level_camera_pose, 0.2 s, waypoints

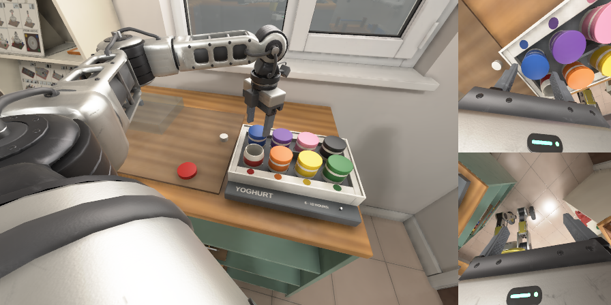R 395 160 -100, 0 100 0, 70 0 -72, 110. L 85 319 428, 0 100 0, 51 0 -86, 66. Base. Head 46 45. Camera 445, 0 71 70, 100 0 0
R599540225500600500570500428110 L521580357500600500551500414066 B500500500 E500500

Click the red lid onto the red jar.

L515576354500600500551500414070
